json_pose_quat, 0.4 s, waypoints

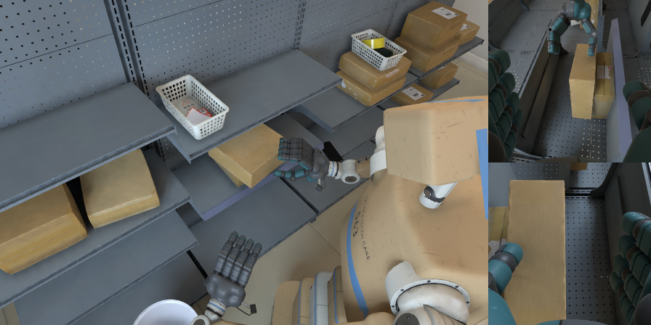R 299 -462 175, 100 -1 4, -4 0 100, 120, tips 0 -74 180, 43 71 184, 14 71 184, -14 71 184, -43 71 184. L 391 -89 118, -34 -92 17, -6 -16 -99, 137, tips 0 83 180, 43 -80 184, 14 -80 184, -14 -80 184, -43 -80 184. Camera 345 425 1174, 8 -65 -76, -99 -14 2
{"right": {"position": [0.299, -0.462, 0.175], "rotation": [0.511, 0.493, 0.488, 0.508], "gripper": 0.120, "thumb": [0.000, -0.074, 0.180], "index": [0.043, 0.071, 0.184], "middle": [0.014, 0.071, 0.184], "ring": [-0.014, 0.071, 0.184], "little": [-0.043, 0.071, 0.184]}, "left": {"position": [0.391, -0.089, 0.118], "rotation": [0.134, -0.114, -0.633, 0.754], "gripper": 0.137, "thumb": [0.000, 0.083, 0.180], "index": [0.043, -0.080, 0.184], "middle": [0.014, -0.080, 0.184], "ring": [-0.014, -0.080, 0.184], "little": [-0.043, -0.080, 0.184]}}

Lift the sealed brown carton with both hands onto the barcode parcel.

{"right": {"position": [0.342, -0.419, 0.179], "rotation": [0.509, 0.490, 0.489, 0.511], "thumb": [0.000, -0.074, 0.181], "index": [0.043, 0.072, 0.184], "middle": [0.014, 0.072, 0.184], "ring": [-0.014, 0.072, 0.184], "little": [-0.043, 0.072, 0.184]}, "left": {"gripper": 0.138, "index": [0.043, -0.081, 0.184], "middle": [0.014, -0.081, 0.184], "ring": [-0.014, -0.081, 0.184], "little": [-0.043, -0.081, 0.184]}}
